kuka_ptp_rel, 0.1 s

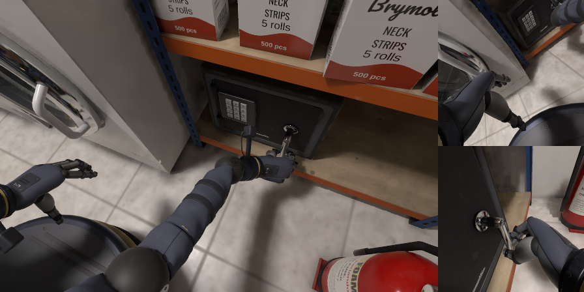R joints 28 3 4 35 -68 -36 151, 659 -368 171, 72 0 -70, 0 -100 0, 13, tips 15 30 125, 21 57 126, 4 58 126, -12 53 122, -28 56 109. L joints -17 3 -46 132 -35 -87 35, 304 25 346, 0 0 -100, -100 0 0, 96, tips 15 12 123, 21 -106 124, 4 -106 125, -13 -107 122, -28 -104 102. Torso joints 237. Camera 326 -387 855, 37 28 -89, 41 -90 -11

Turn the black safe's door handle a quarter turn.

R: PTP_REL {A1 -0.37, A2 -0.26, A3 1.06, A4 1.19, A5 2.13, A6 0.60, A7 -2.25}
R: GRIP(0.0)
R: SET_thumb({thumb_x 0.5, thumb_y 2.4, thumb_z -0.7})
R: SET_index({index_x -0.4, index_y -1.5, index_z -0.7})
